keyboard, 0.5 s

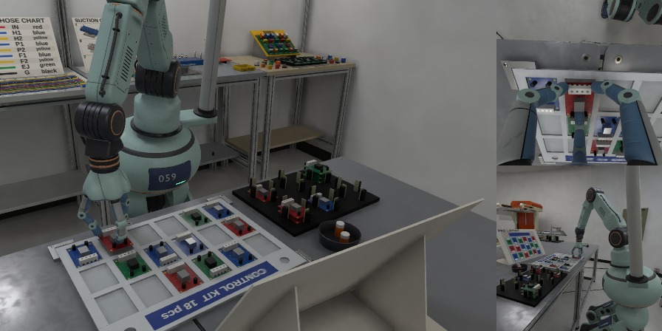R -279 505 757, 0 100 -1, 99 0 17, 49, tips 0 -27 147, 25 15 147, -35 21 147. Base. Camera 528, 2 40 91, 100 -5 0

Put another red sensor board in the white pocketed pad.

> f12 x15
